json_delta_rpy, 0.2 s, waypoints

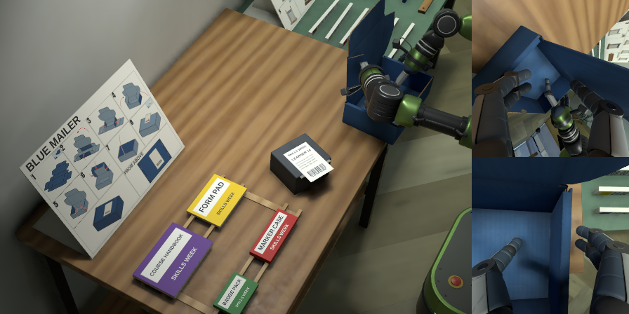R 552 -71 27, 43 -11 -90, 7 -99 15, 84, tips 0 -54 145, 12 48 146, -12 47 147. L 572 121 127, 26 -56 -79, 61 -54 58, 60, tips 0 40 146, 12 -37 146, -12 -37 147. Base. Camera 160 1466 1444, 34 -55 -76, -85 -53 0

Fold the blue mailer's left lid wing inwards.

{"right": {"position": {"x": -4.4, "y": -2.2, "z": -17.4}, "rotation": {"roll": -2.7, "pitch": 0.9, "yaw": 0.3}, "grip": 0.68, "thumb": {"thumb_x": 0.0, "thumb_y": -0.5, "thumb_z": 1.0}, "index": {"index_x": 0.0, "index_y": -0.4, "index_z": 0.1}, "middle": {"middle_x": 0.0, "middle_y": -0.4, "middle_z": 0.1}}, "left": {"position": {"x": 6.4, "y": 2.0, "z": -1.0}, "rotation": {"roll": 0.0, "pitch": 0.0, "yaw": -1.5}, "thumb": {"thumb_x": 0.0, "thumb_y": -0.7, "thumb_z": 0.0}, "index": {"index_x": 0.0, "index_y": -0.5, "index_z": 0.0}, "middle": {"middle_x": 0.0, "middle_y": -1.6, "middle_z": 0.1}}, "base": {"forward": -0.3, "left": 0.0, "turn_left": 0.0}}
